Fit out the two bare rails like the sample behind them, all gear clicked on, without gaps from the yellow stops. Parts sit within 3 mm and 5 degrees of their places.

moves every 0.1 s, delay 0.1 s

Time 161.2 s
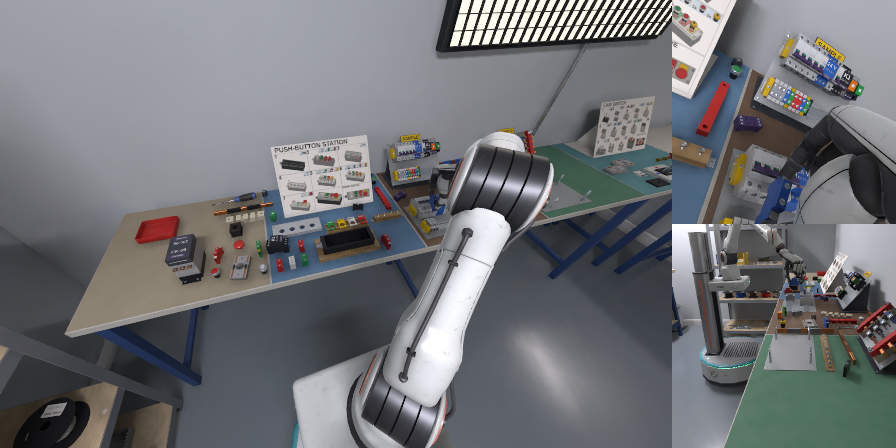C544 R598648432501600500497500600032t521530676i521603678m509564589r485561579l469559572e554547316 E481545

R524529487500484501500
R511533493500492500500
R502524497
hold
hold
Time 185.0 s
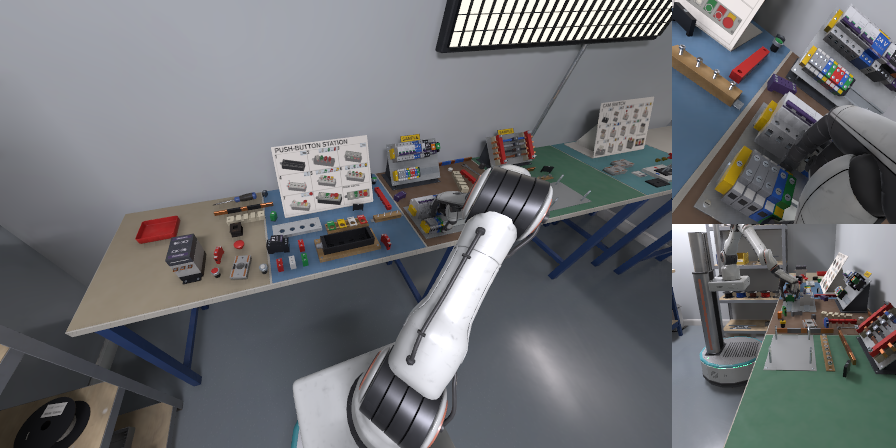C544 R608675428500600501475499597029t520532676i528602678m509564589r485561580l469559573e568561325 E481545

R499495500
hold
hold
R498496499t504539488i500462487
R498497500t501514497i499487497
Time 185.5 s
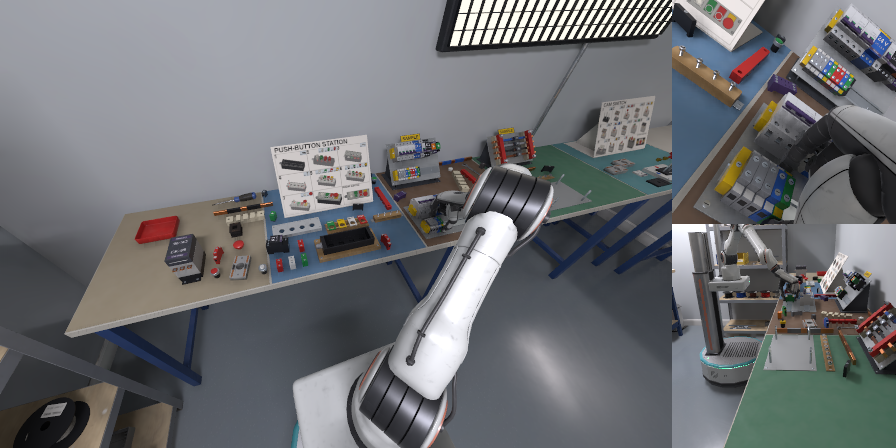C544 R608675427499600500475499597030t520532676i528602678m509564589r485561580l469559573e567561324 E481545

R499498500t500499500i501500500
Rt501499500i502501500
Rt501499500i501502500
R499497499t500499500i500502500
R499492499t500495499i499506500m500499503r500499502l500499502
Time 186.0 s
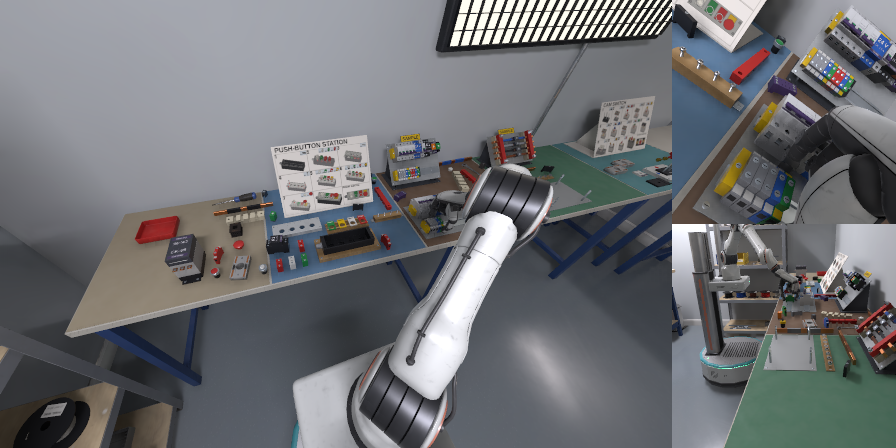C544 R608675428499600501474499597035t520528677i528604678m509564589r485561580l469559573e567561324 E481545

R499485499t501493500i497507500m500499508r500500505l500499504
R499473499t501495500i495504500m500499508r500499506l500498504
R495461498t501499501i495500500m500500509r500499504l501498508
R482456495t501502500m500499508r501496506
R467460493500501500500t500502500m500499507r500498506l501501504
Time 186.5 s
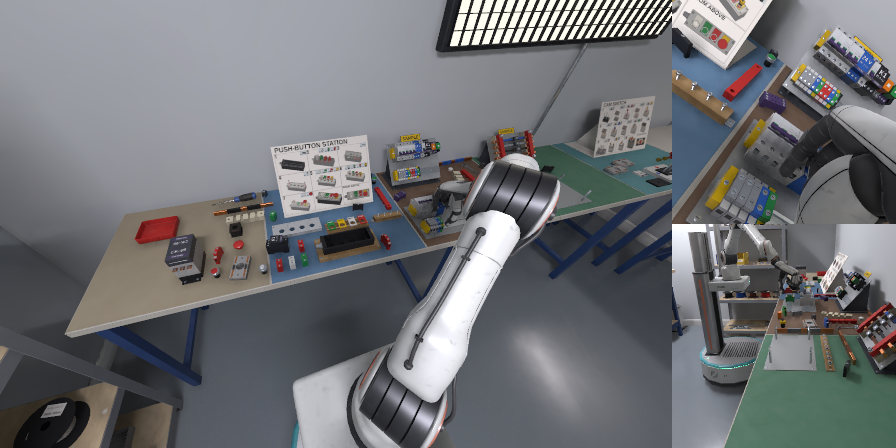C544 R606661428499600501474499597042t521522677i522609678m509563599r486559586l469556580e564556321 E481545

R453474491r500499506l501500502
R444490489499501500500m500500502r500500503l501500502
R441499488499502501500r500500502l501498502
R441500488499502501500m500500501l500499501
R441500488500502500500r500500501l500499501
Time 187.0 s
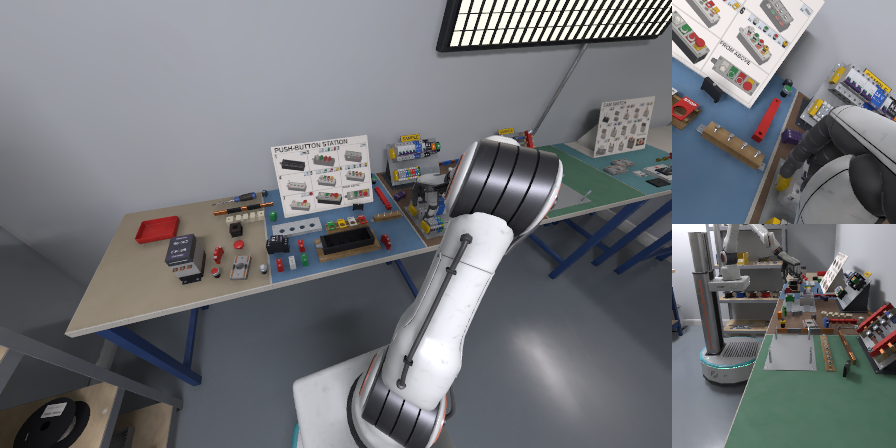C544 R578652422499600501477499597040t521524677i522609678m509562605r486557593l470556584e549543310 E481545

R441501489
R441501488499501501500
R441501488499502501500
R442500489
R441500488500501501500
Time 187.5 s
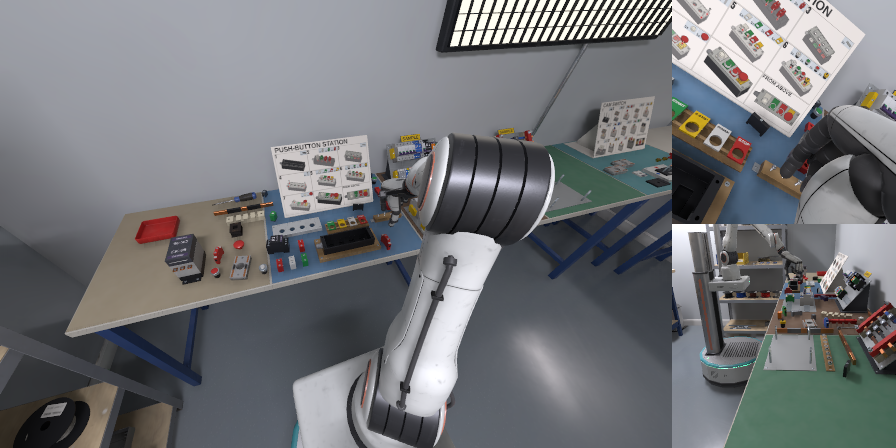C544 R546653417500600501481499598040t521524677i522609678m509562605r486557594l469555585e536536300 E481545

R441500488500502501500
R442500489
R445500490500501500500
R449500490
R451500490499502501500
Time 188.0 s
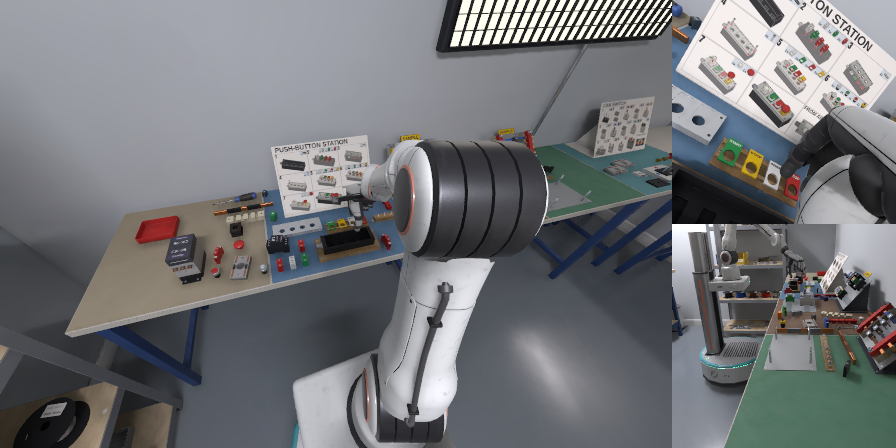C544 R515653411501600501483499599040t521524677i522609678m509562605r486557594l469555585e527533292 E481545

R454500491
R454500491500502501500
R453500491
R452500491500501501500
R448501490500502501500
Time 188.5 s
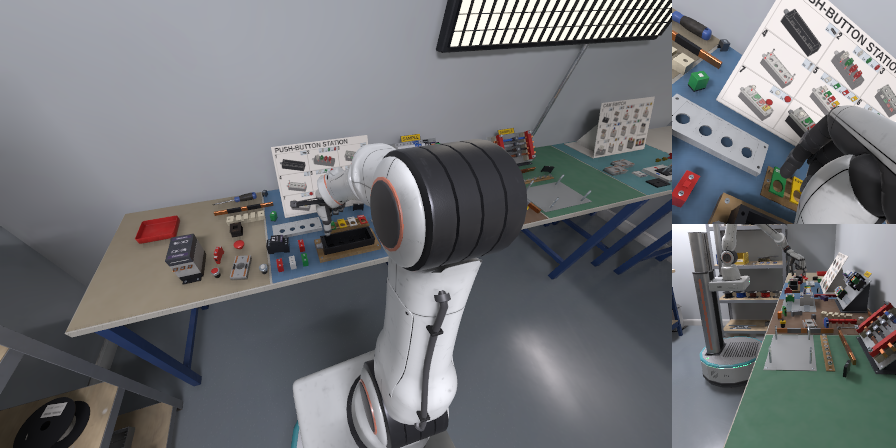C544 R489654406501600501486499599040t521524677i522609678m509562605r486557594l469555585e522533290 E481545

R444501489500502501500
R441501488500502501500
R442501488
R442501488499502501500
R441500488
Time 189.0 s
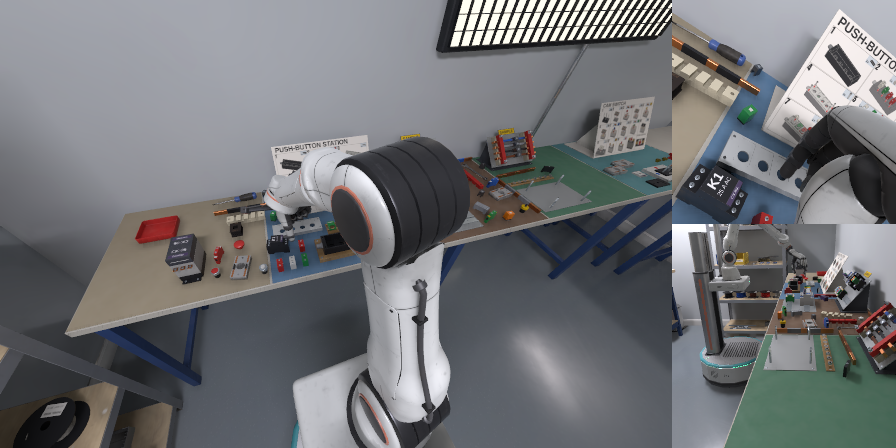C544 R457654401501600501490499599040t521524677i522609678m509562605r486557594l469555585e514534293 E481545

R441500489500501501500
R443500489500502501500
R442501488
R442501488500501501500
R442500489500501501500
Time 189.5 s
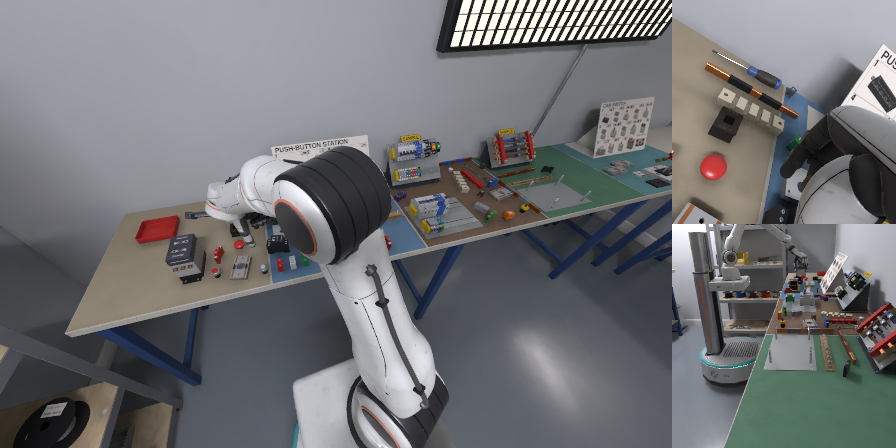C544 R424655394501600500494500600040t521524677i522609678m509562605r486557594l469555585e499540299 E481545

R444500489500502501500
R447500489
R455500491500501501500
R471499494
R489499497
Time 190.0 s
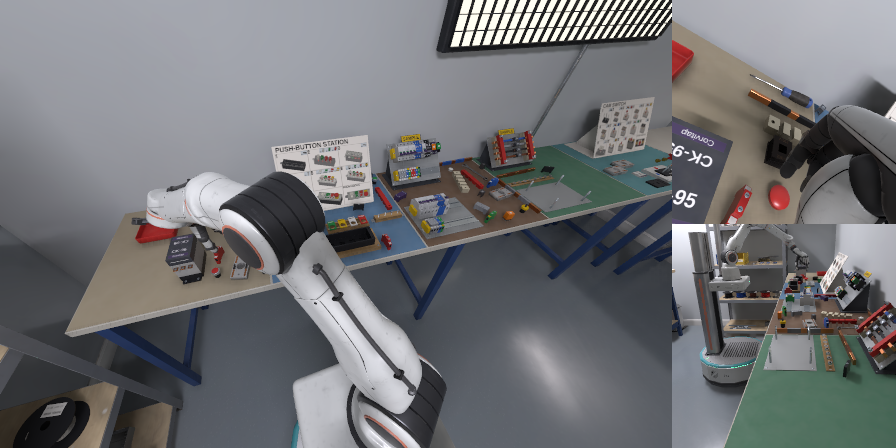C544 R396656389501600500497500600040t521524677i522609678m509562605r486557594l469555585e482550302 E481545

hold
hold
hold
hold
R502498500
R503498500
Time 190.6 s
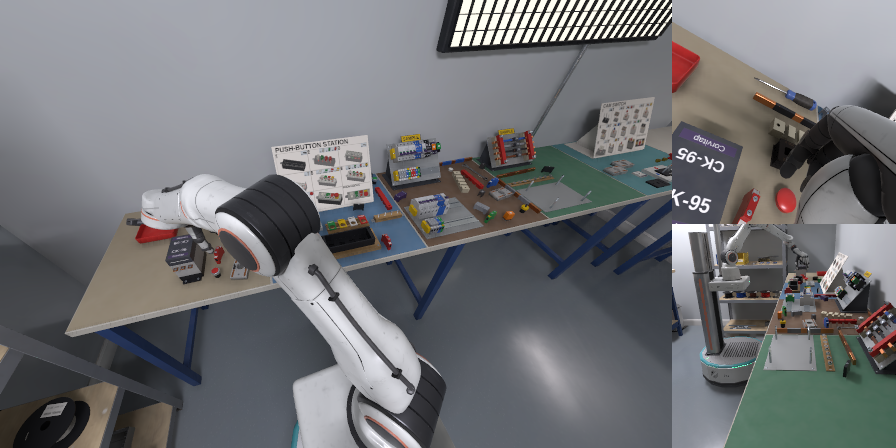C544 R395656389500600500497500600040t521524677i522609678m509562605r486557594l469555585e480551303 E481545

R504498500
hold
hold
R497512499
R493526499
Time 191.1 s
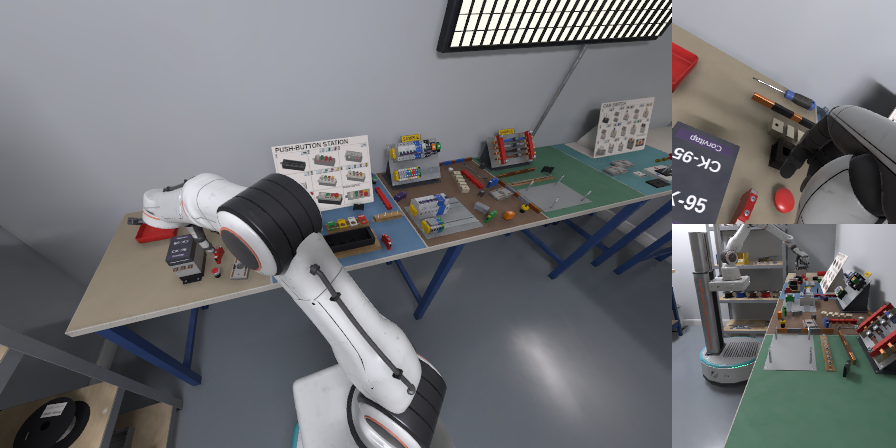C544 R395656389500600500497500600040t521524677i522609678m509562605r486557594l469555585e481551303 E481545

R493535499
R496533499
R499528499
R501522500
R501511500
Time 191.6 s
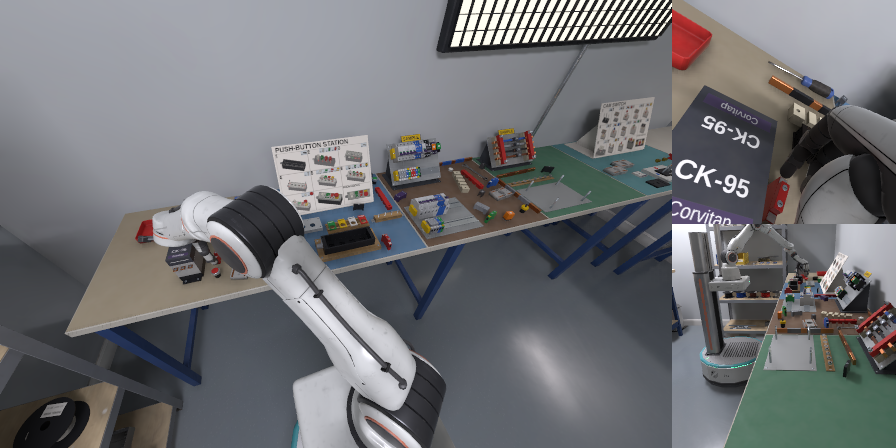C544 R392673389500600500497500600040t521524677i522609678m509562605r486557594l469555585e474558306 E481545

R502503499
hold
hold
R500499500t500503500i499497500
R500499501t500506500i499495500
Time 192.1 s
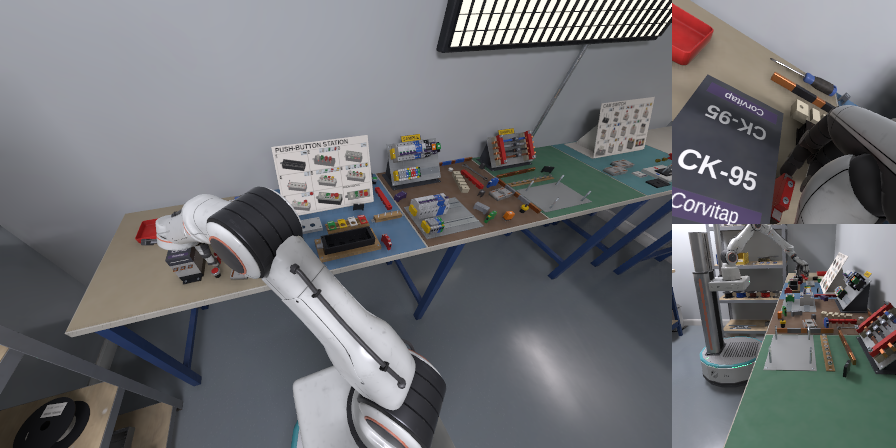C544 R392675389500600500497500600040t521524677i522609678m509562605r486557594l469555585e474558307 E481545

Ri499495500
Rt500505500i500494500
Rt500504500i500494500
Rt500502500i500497500
Rt501506499i501494499m500500498r500500498l501501498
Rt501510498i501490498m500499495r500500496l501501496
Rt501511498i501489498r500500496
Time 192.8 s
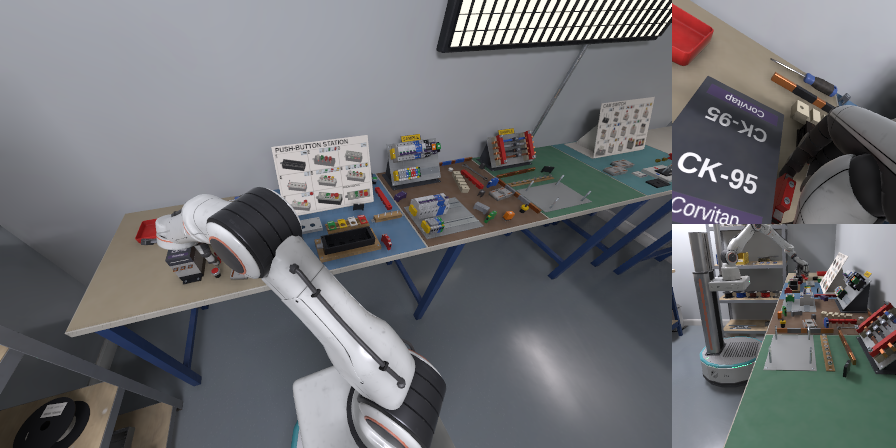C544 R392675389500600500497500600032t521529677i521603679m509562605r486557593l470555584e473559307 E481545

Rt501512498i501488498m500500495r500500496l501501496
R501495499m500500495r500500496l501501496
R501479499r500500496
R503460500m500500496r500501496l500501497
R511447501500499500500m500500496r500501496l500501497
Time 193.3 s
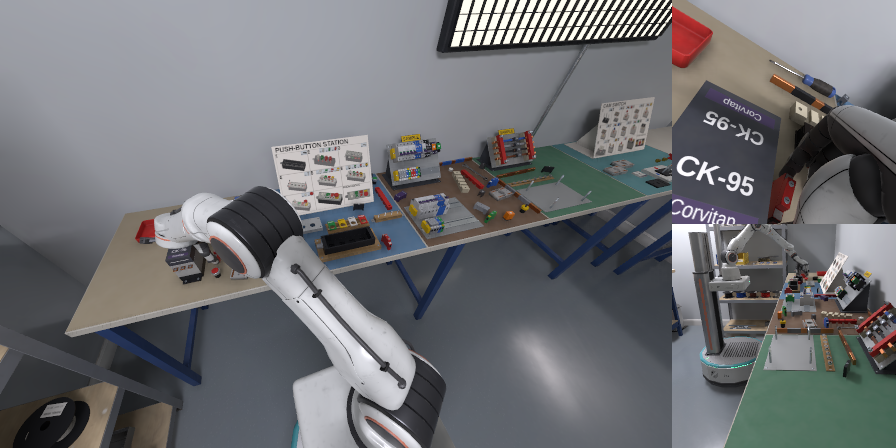C544 R392672389500600500497500600031t521530676i521602678m509561597r486557587l470557578e475557306 E481545

R522447503
R539463506500499500500m500500496r499501496l500501497
R555479510500498500500
R563492511m500501497r499502498l500501498
R564497511499499500500
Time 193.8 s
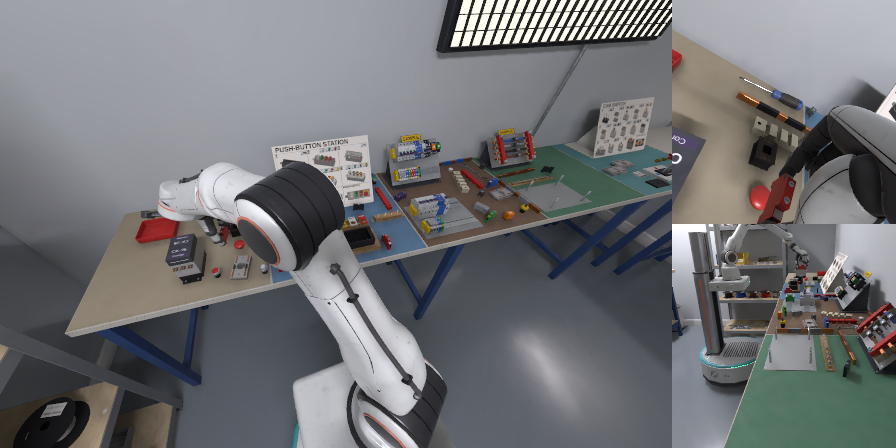C544 R408650392500600501494499600031t522530676i521602678m509562591r486558581l469559574e490544300 E481545

R562500510499498499500m500502499r500502499
R564499510500498499500
R564499510
R563499510500499499500
R563499511500498499500
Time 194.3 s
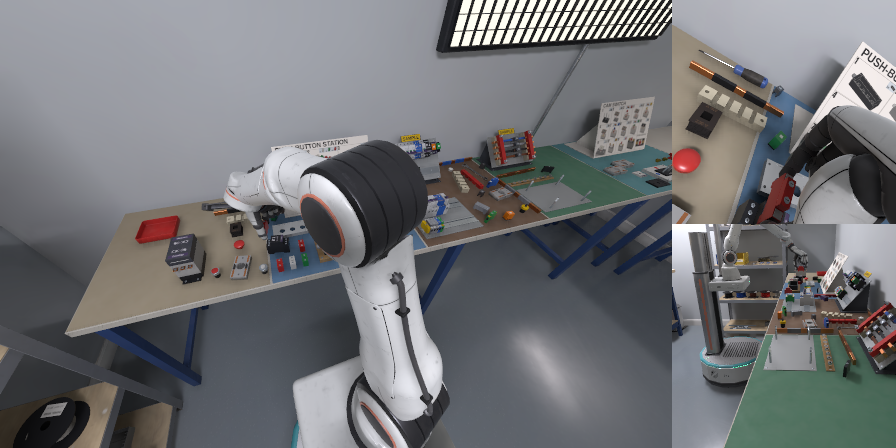C544 R442650398499600500491500600032t522530676i521602678m509564589r486560580l469559573e508536295 E481545

R563499511
R563499511500499499500
R563499511500498499500
R563498510
R563498510500499499500
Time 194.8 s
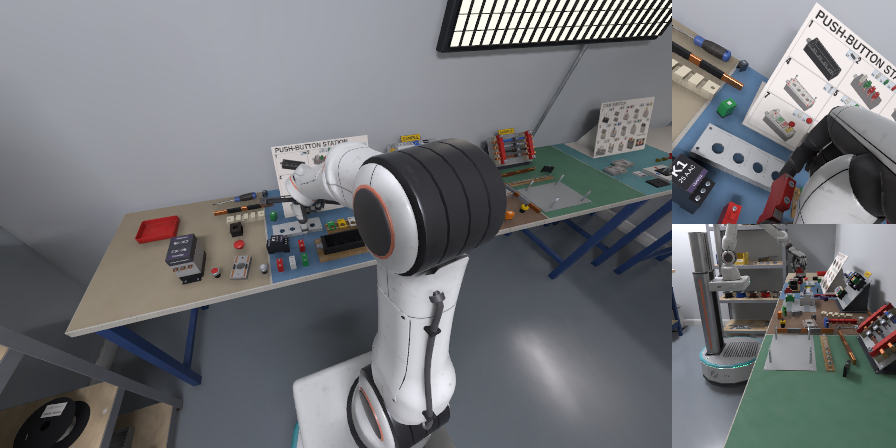C544 R476650404499600500487500599032t522530676i521602678m509564589r486560580l469559573e520533290 E481545

R559499510500498499500
R557499510
R556499509501499499500
R557499509501498499500
R559500510500498499500
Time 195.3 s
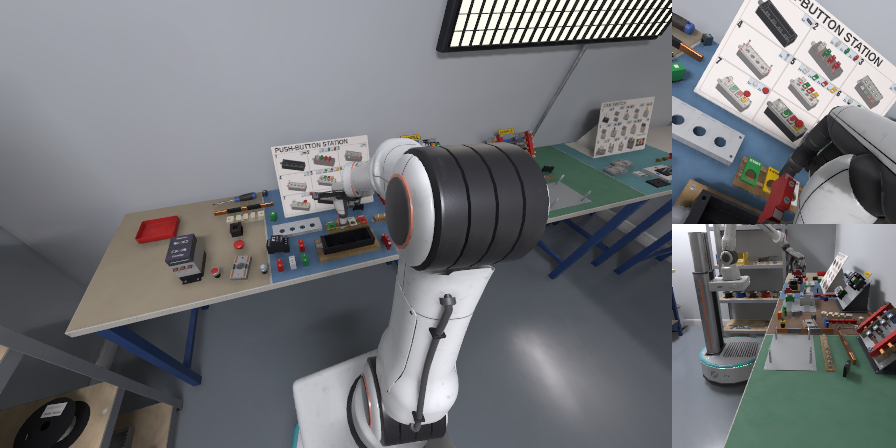C544 R508650410499600500485500599032t522530676i521602678m509564589r486560580l469559573e526532289 E481545

R560500510500498499500
R561500510500498499500
R562499510500498499500
R562499510
R563499510501498499500
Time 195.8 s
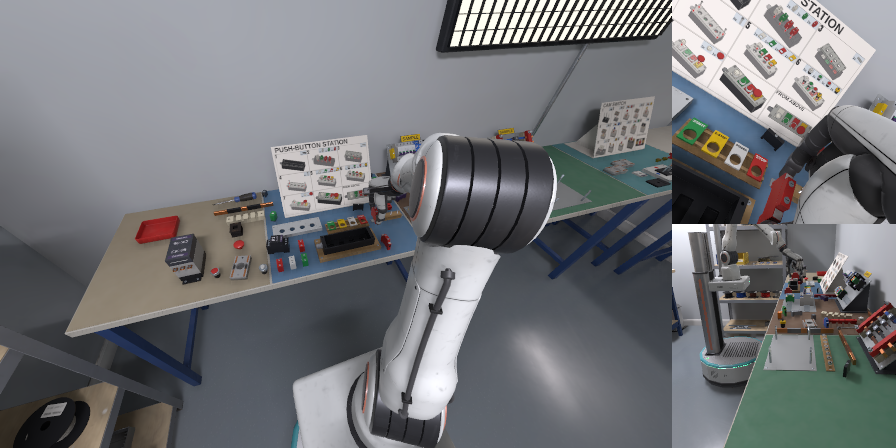C544 R541650416499600500481500598032t522530676i521602678m509564589r486560580l469559573e533534297 E481545

R561499510
R562499510500499499500
R560499510500498499500
R560499510
R562499510500499499500
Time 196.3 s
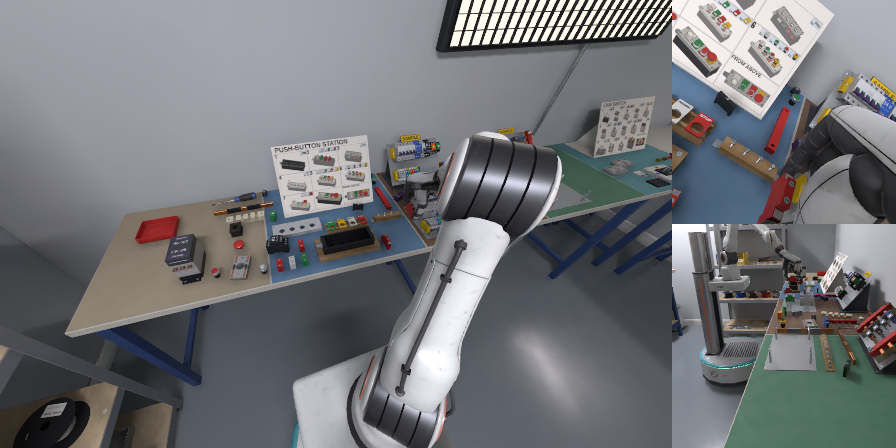C544 R575650422499600500477500597032t522530676i521602678m509564589r486560580l469559573e546540307 E481545

R561500510500498499500
R558506510
R557515510501499499500
R542525507
R523534503
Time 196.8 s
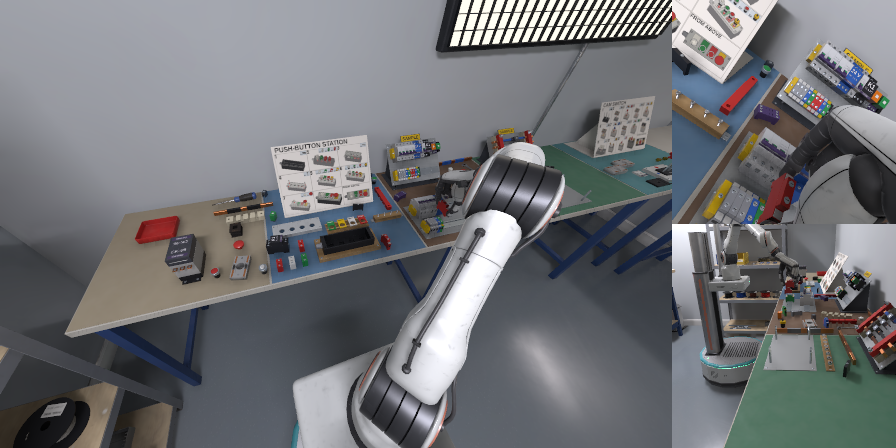C544 R608653428499600499474500597032t522530676i521602678m509564589r486560580l469559573e564554319 E481545

R506528501501500499500
R500513500
hold
hold
hold
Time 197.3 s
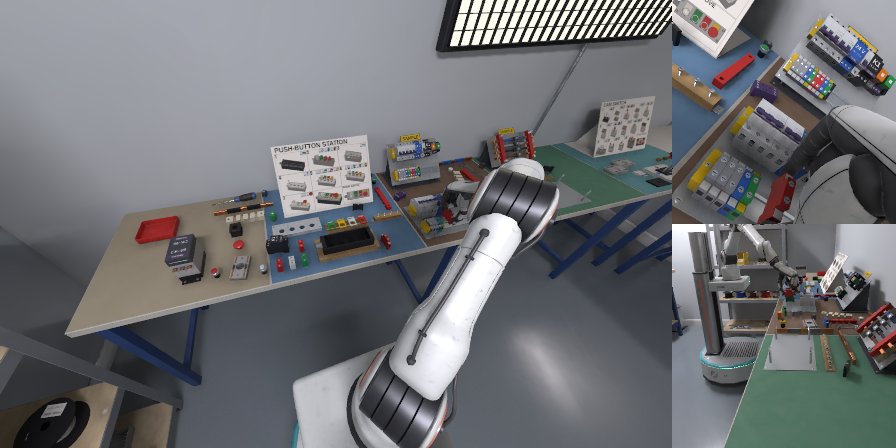C544 R615664429499600500474500596032t522530676i521602678m509564589r486560580l469559573e569561323 E481545

hold
R498499499
R497499498
hold
R499498499
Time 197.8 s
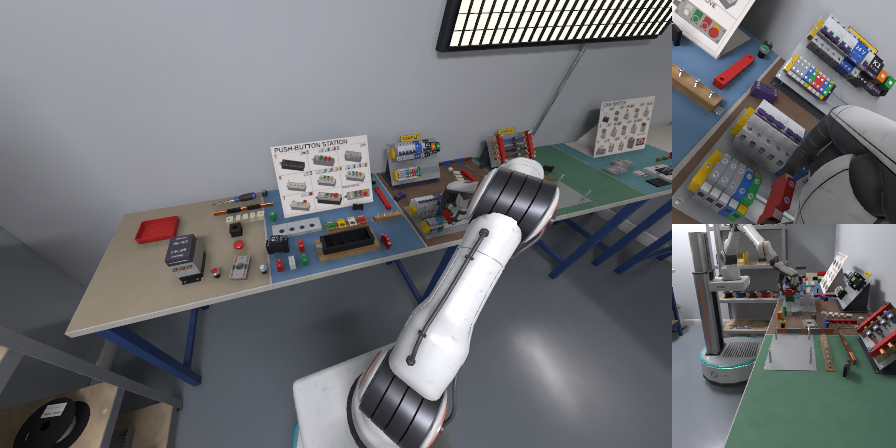C544 R614664429500600500474500596032t522530676i521602678m509564589r486560580l469559573e568560323 E481545

hold
R499499499
R497502499t500517497i502483496
R494510499t501525495i504475494m500500501
R491517499499500501500t501526494i504474493
R492519499t502527494m500500499
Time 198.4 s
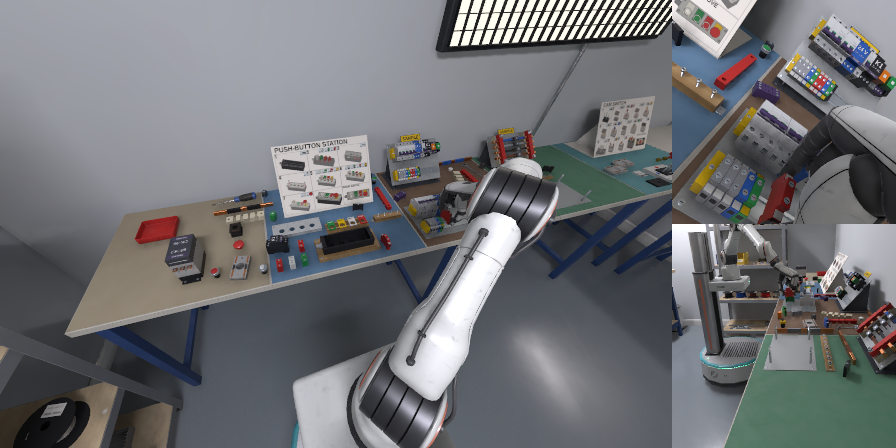C544 R613666429500600500474500596031t521530676i521601678m509564590r486560580l469559573e568561323 E481545

R495515499m500500499r499501499
R497509498
R498506498
R498505499
R498504499
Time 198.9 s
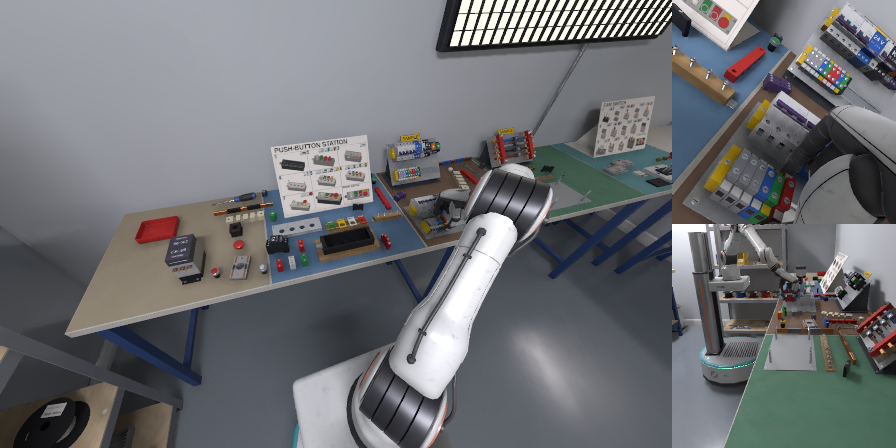C544 R611674429499600499474500597031t521530677i522601678m509564589r485561580l469559573e569563325 E481545

hold
hold
R498500498500501500500t503532492i503470492
R498499498500503500500t506548484i506455484m500500501r500500501
R498504499t506552481i507451481r500501500
R498509499
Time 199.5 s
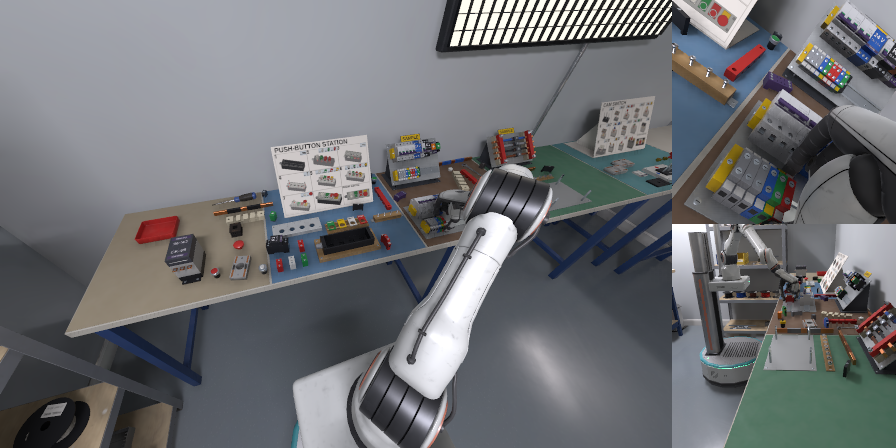C544 R610674428499600499476500597030t520531676i522601678m509564589r485561580l469559573e568562325 E481545

R498512499i505450480m500500499
R498515499r500500499
R498516499
hold
R497516499
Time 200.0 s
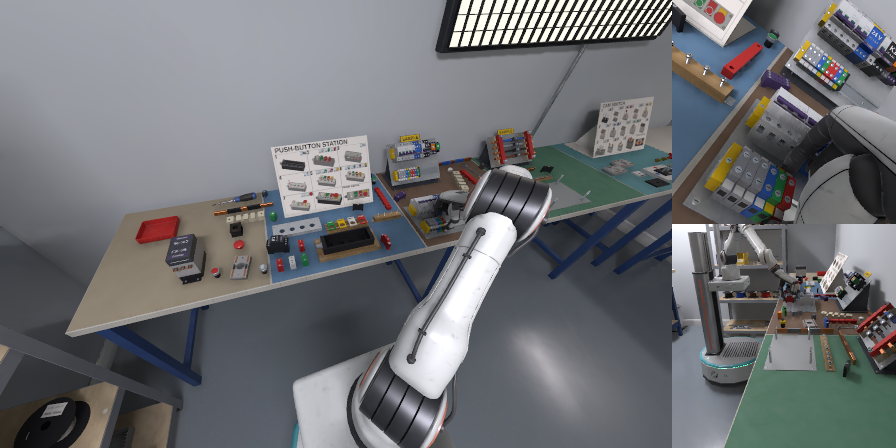C544 R611675429499600500477500597029t521532676i524601678m509564589r486561580l469559572e569563326 E481545

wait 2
R498509499
R498502499
R498499499
R498496499
hold
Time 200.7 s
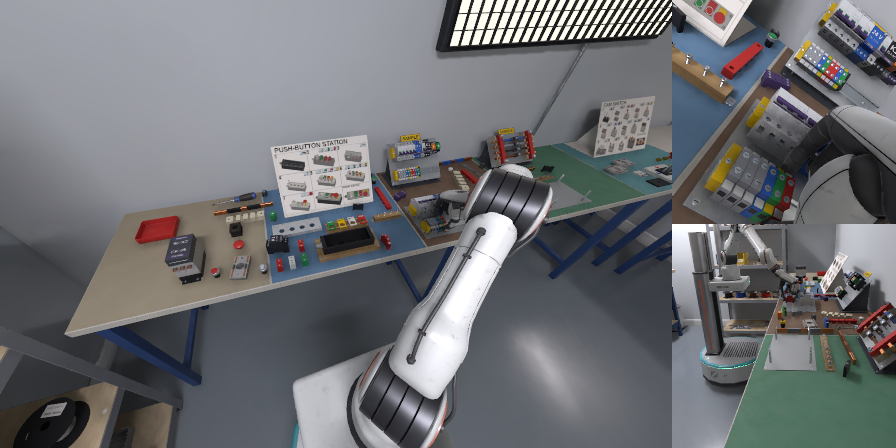C544 R611674428499600499477501597030t521532676i524601678m509564589r486561580l469559572e568562325 E481545

R498496500
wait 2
R498497499t502527494i501473493
R498498499t500499500i500499500
Ri500501500
Rt501499500i502502500
R499498500t501499500i501502500
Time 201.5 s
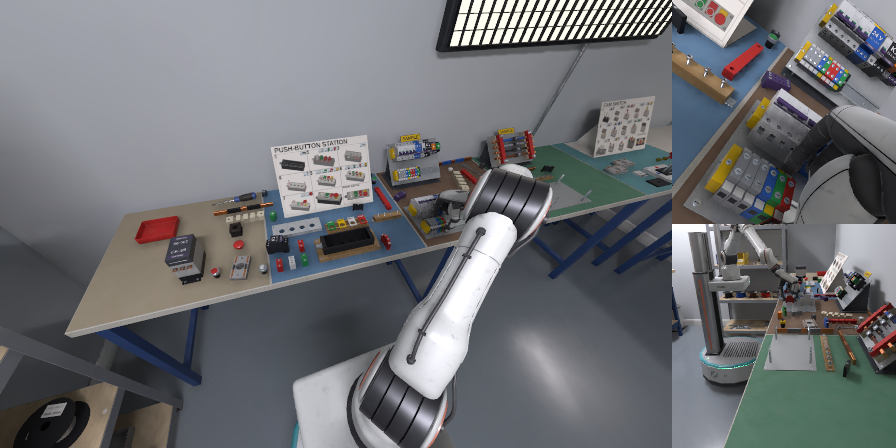C544 R610674428499600499476500597034t520529676i523603678m509564589r486561580l469559572e568562325 E481545

R499497500t501498500i501502500
R499493500t501493500i499506500m500499506r500497504l501498503
R500486499i498505500m500499508r500496505l501496505
R500472499t500497500i498502500m500499508r500499507l500499506
R498460498500502500500t500501500i498500500m500500509r500499504l500499504
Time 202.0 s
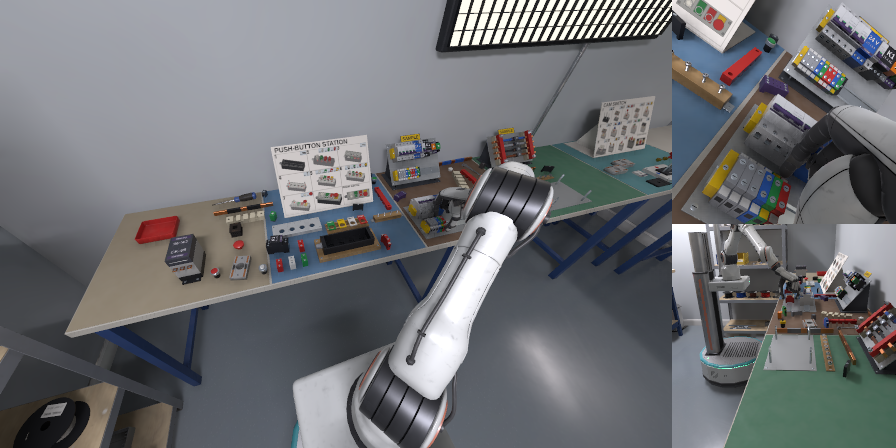C544 R610670429499600499476500597042t522522677i523609678m509563595r486558584l469556576e568561324 E481545

R491454496500511500500m500500508r500500503
R485459493500520500500m500500506r500500503l501500502
R482473492500523500500t500501500r500500503l501500502
R482491492500523500500m500499502r500500503l501500502
R484501492499521500500r500500503l500500502
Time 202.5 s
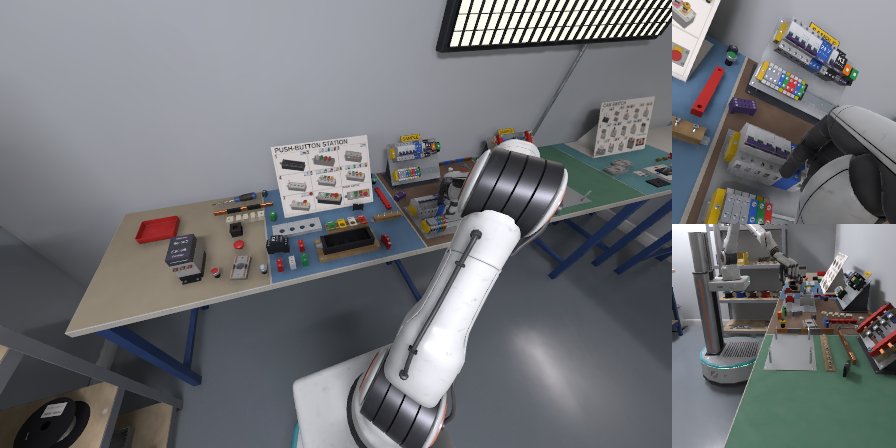C544 R604652427499600500506500600040t522524677i521609678m509562604r486558590l469556581e557548315 E481545

R485500494499519500500r500500503l500500502
R487500495500516499500r500500503l500500503
R488500495500515499500r500499502l501500502
R488500494499515499500l501499502
R488500495499515499500
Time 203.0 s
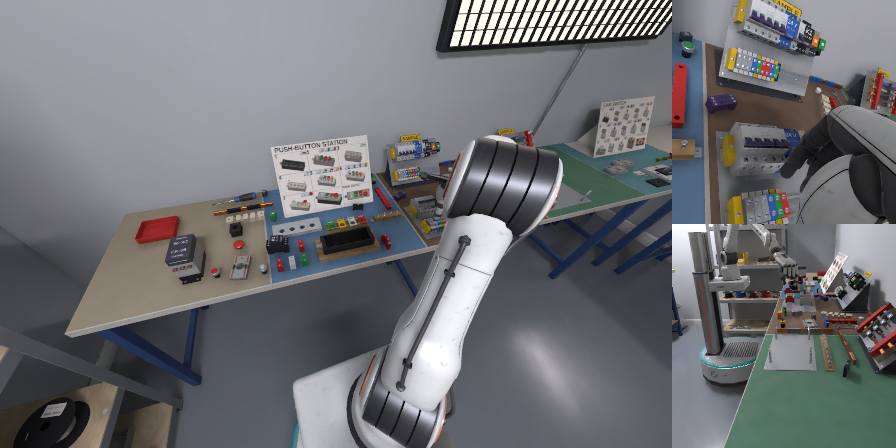C544 R597652424499600501539500592040t522524677i521609678m509561606r486557594l469556584e548542309 E481545

R488501495499514500500
R489501495499514500500
R489501495500515500500
R487500495500516499500
R485500494499519499500
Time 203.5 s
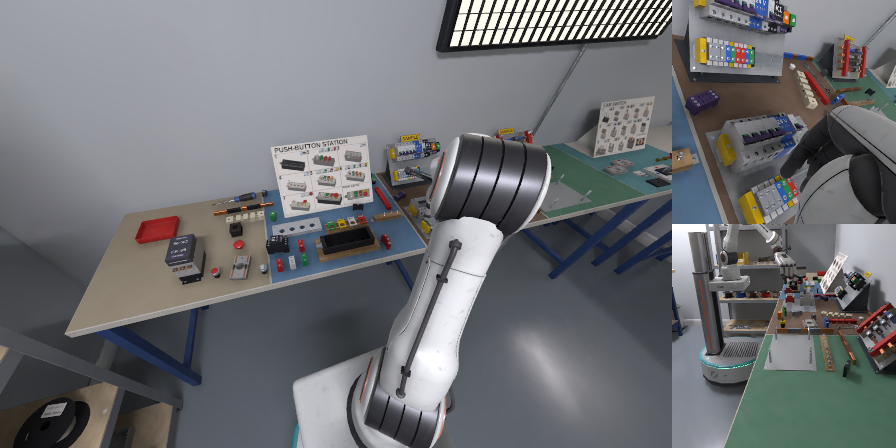C544 R591653421498600501563500577040t522524677i521609678m509561606r486557594l470555585e542539307 E481545

R485500493499521500500
R482502492499524500500
R479502491499528500500
R477502491499531500500
R476502490499532500500
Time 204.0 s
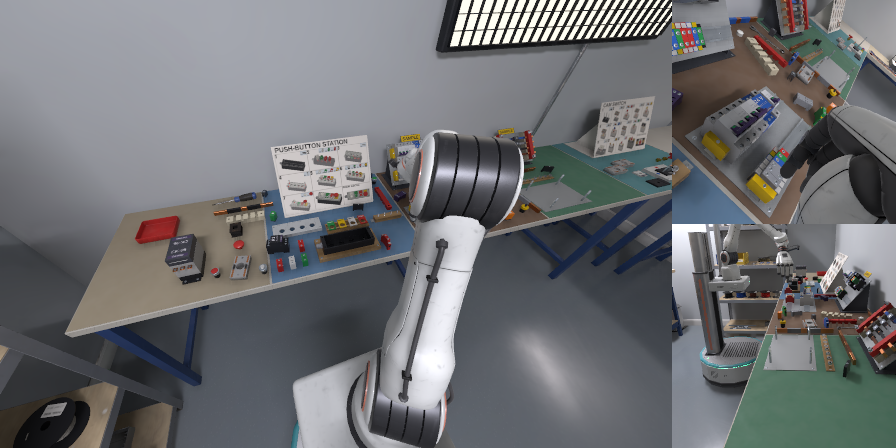C544 R582653418499600502591500541040t521524677i521609678m509561606r486557594l470555585e536539308 E481545

R476502490498533500500
R476502490498533501500
R475503490498532501500
R475503489498532501500
R475503489498533502500
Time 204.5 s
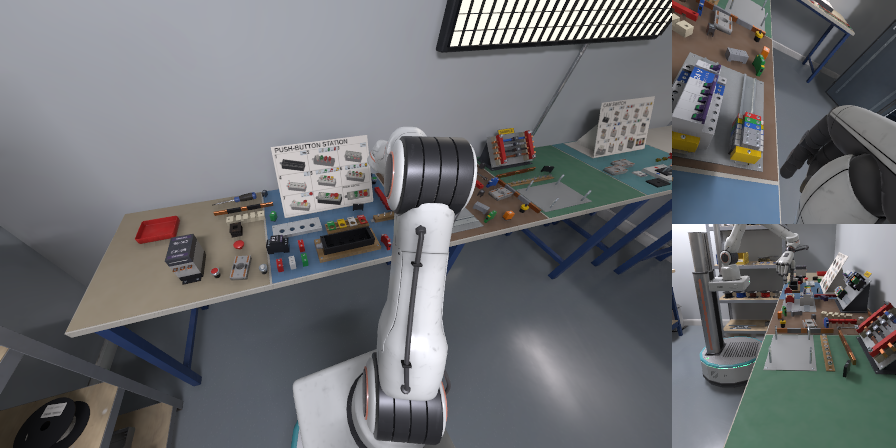C544 R569653413501600502598499480040t521524677i521609678m509561606r486557594l470555585e530544318 E481545

R475502490498533502500
R475503490498532502500
R475503490499532502500
R476503489499533502500
R476502489499532502500
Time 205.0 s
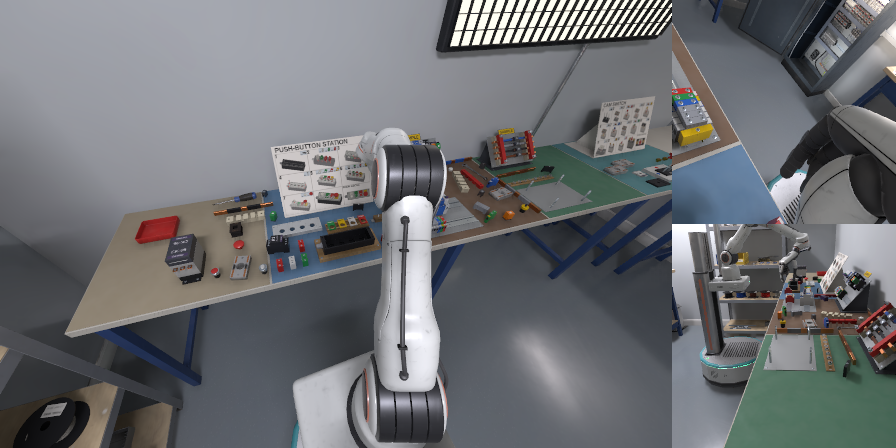C544 R556654408502600502568500427040t521524677i521609678m509561606r486557594l470555585e528552329 E481545

R477502490499530502500
R480502491499526503500
R486502494499518503500
R493500497499509502500
hold
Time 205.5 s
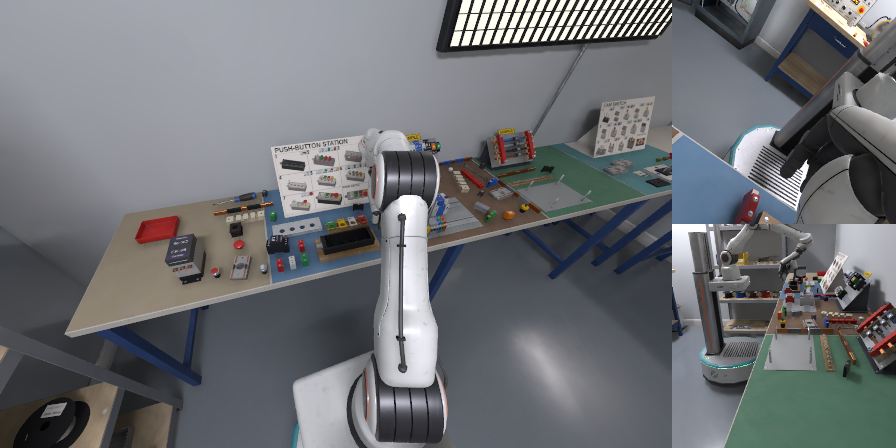C544 R547655404502600501529500404040t521524677i521609678m509561606r486557594l470555585e529558335 E481545

hold
hold
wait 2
R500500498
hold
hold
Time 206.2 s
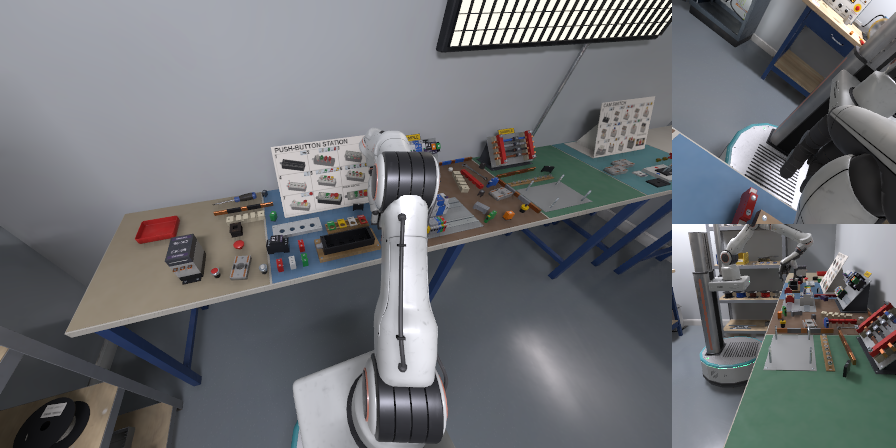C544 R547655403500600500528500404040t521524677i521609678m509561606r486557594l470555585e529559336 E481545

hold
R504513500500497500500
R507526501500493500500
R507534501500494500500
R504534500501496500500
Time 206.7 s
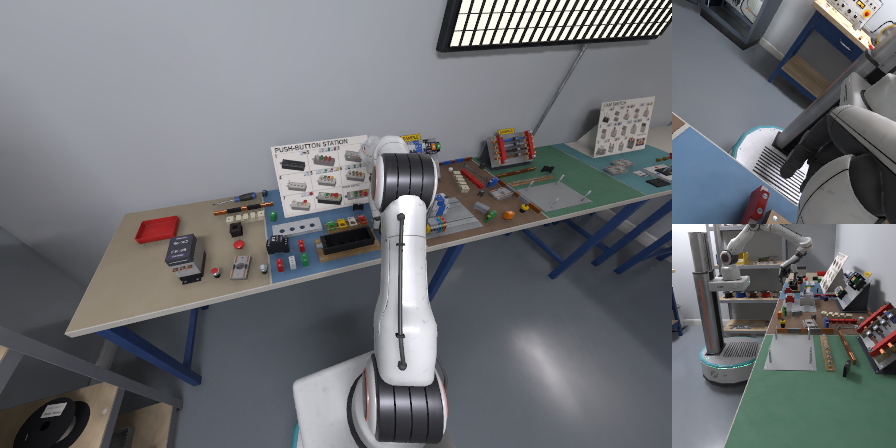C544 R548663404500600500534500406040t521524677i521609678m509561606r486557594l470555585e529560337 E481545

R502529499
R501521499501499500500
R500510499
R500502499
hold
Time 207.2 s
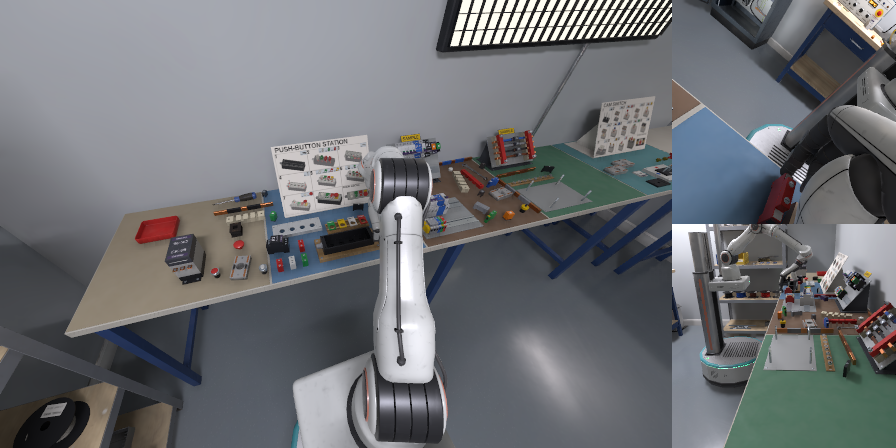C544 R549675404500600500536500407040t521524677i521609678m509561606r486557594l470555585e529564341 E481545

R500499499
Rt500503500i500497500
Rt500506500i500494500
hold
Rt500505500i500494500
Rt499500500i500498500
Rt500504499i500495499m500500498r500500499l500500499
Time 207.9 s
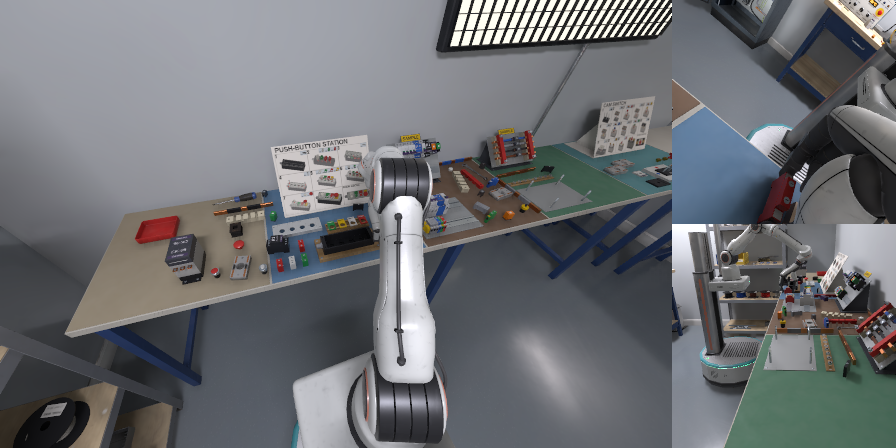C544 R549675404500600500536500407032t522529677i521604678m509561606r486557594l470555585e529564340 E481545

Rt501508498i501491498m500500496r500500496l501500496
Rt501511498i501489498m500499495
Rm500500495r500500496l501501496
Rt501511499m500500495r500500496l501501496
Rm500500495r500500496
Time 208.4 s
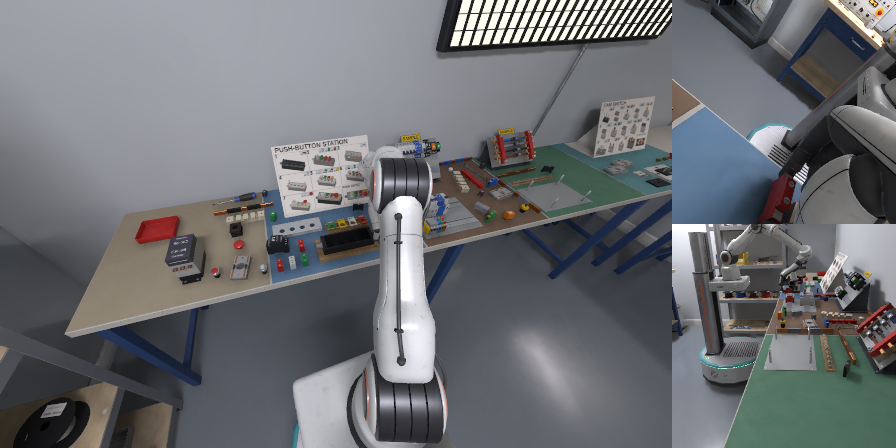C544 R549675404500600500536500407031t521529676i522602678m509561601r486557590l470555581e529564340 E481545

Rm500500496r500501496l501501497
Rm500500496r500501496l500501497
R500496499m500500496r500501496l500501497
R500480499m500500496r499501496l500501497
R500462499500499500500
